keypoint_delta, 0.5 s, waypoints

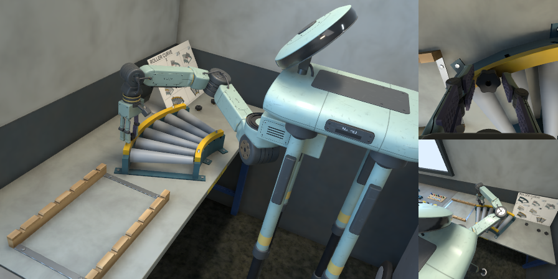R -198 766 1204, 0 100 0, 52 0 85, 44. Base. Camera 1668, 7 53 85, 99 -14 0

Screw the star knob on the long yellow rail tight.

R501500500532499512467499490
